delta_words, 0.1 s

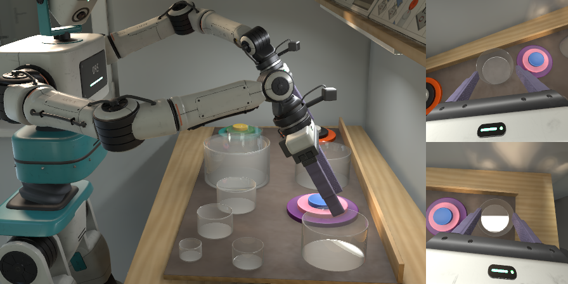R 235 460 1003, 47 88 -9, -18 0 -98, 90. L 239 425 1409, 51 84 -15, -27 0 -96, 108. Base. Camera 603, -1 32 95, 100 2 0

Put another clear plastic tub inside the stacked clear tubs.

R right 0 tipaway 0 L right 39 down 10 near 4 ccw 1 tipright 1 B500500500
